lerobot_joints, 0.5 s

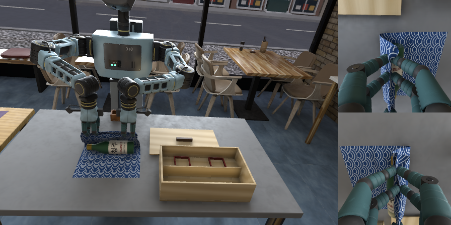R joints 99 22 -106 79 -79 80 54, 530 -87 105, -1 0 -100, -100 -1 1, 0, tips 18 -4 131, 19 10 131, -19 17 129, -19 2 128. L joints 81 20 -80 77 -99 95 56, 530 68 107, -1 0 -100, 100 0 -1, 0, tips 18 0 130, 19 -14 130, -19 -14 131, -19 0 130. Torso joints 657. Base. Camera 1354 144 704, -86 9 -50, 6 99 8
{"right_j1.pos": 98.9, "right_j2.pos": 22.2, "right_j3.pos": -106.2, "right_j4.pos": 78.8, "right_j5.pos": -78.9, "right_j6.pos": 79.5, "right_j7.pos": 53.9, "right_grip.pos": 0, "right_thumb_x.pos": 18.5, "right_thumb_y.pos": -4.3, "right_thumb_z.pos": 130.7, "right_index_x.pos": 18.6, "right_index_y.pos": 10.1, "right_index_z.pos": 131.0, "right_middle_x.pos": -18.6, "right_middle_y.pos": 16.7, "right_middle_z.pos": 129.4, "right_ring_x.pos": -18.6, "right_ring_y.pos": 1.7, "right_ring_z.pos": 128.3, "left_j1.pos": 81.3, "left_j2.pos": 20.0, "left_j3.pos": -80.4, "left_j4.pos": 76.8, "left_j5.pos": -99.3, "left_j6.pos": 94.6, "left_j7.pos": 56.0, "left_grip.pos": 0, "left_thumb_x.pos": 18.0, "left_thumb_y.pos": -0.2, "left_thumb_z.pos": 130.3, "left_index_x.pos": 18.6, "left_index_y.pos": -14.2, "left_index_z.pos": 130.4, "left_middle_x.pos": -18.6, "left_middle_y.pos": -14.2, "left_middle_z.pos": 130.6, "left_ring_x.pos": -18.6, "left_ring_y.pos": 0.4, "left_ring_z.pos": 129.9, "t1.pos": 657.4, "forward.pos": 0.0, "left.pos": 0.0, "turn_left.pos": 0.0}

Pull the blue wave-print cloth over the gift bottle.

{"right_j1.pos": 93.3, "right_j2.pos": 15.7, "right_j3.pos": -106.9, "right_j4.pos": 64.0, "right_j5.pos": -80.0, "right_j6.pos": 77.1, "right_j7.pos": 46.2, "right_grip.pos": 0, "right_thumb_x.pos": 18.5, "right_thumb_y.pos": 22.0, "right_thumb_z.pos": 112.9, "right_index_x.pos": 18.6, "right_index_y.pos": -28.6, "right_index_z.pos": 102.2, "right_middle_x.pos": -18.6, "right_middle_y.pos": -18.1, "right_middle_z.pos": 108.2, "right_ring_x.pos": -18.6, "right_ring_y.pos": 30.7, "right_ring_z.pos": 103.3, "left_j1.pos": 79.4, "left_j2.pos": 13.9, "left_j3.pos": -82.3, "left_j4.pos": 62.3, "left_j5.pos": -101.7, "left_j6.pos": 89.5, "left_j7.pos": 47.9, "left_grip.pos": 0, "left_thumb_x.pos": 19.0, "left_thumb_y.pos": -24.2, "left_thumb_z.pos": 112.3, "left_index_x.pos": 18.6, "left_index_y.pos": 22.8, "left_index_z.pos": 105.4, "left_middle_x.pos": -18.6, "left_middle_y.pos": 24.6, "left_middle_z.pos": 104.7, "left_ring_x.pos": -18.6, "left_ring_y.pos": -34.3, "left_ring_z.pos": 100.0, "t1.pos": 657.4, "forward.pos": -0.2, "left.pos": 0.1, "turn_left.pos": 0.0}
